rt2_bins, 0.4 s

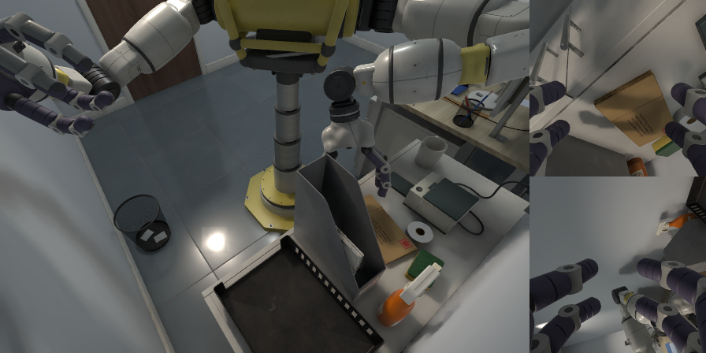R 835 -167 558, 6 99 -16, -19 -14 -97, 50, tips 29 -38 234, 29 38 235, -29 38 235, -29 -37 235. L 530 332 64, 34 28 -90, -17 96 23, 140, tips 30 83 235, 29 -82 235, -29 -82 235, -29 82 235. Camera 1134 241 796, -61 -21 -76, -26 96 -6

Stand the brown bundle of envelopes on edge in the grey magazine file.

0 128 128 128 128 128 128 192 128 128 128 128 128 128 128 128 128 128 128 128 152 155 128 109 107 177 78 128 128 128 128 128 128 128 128 128 128 128 128
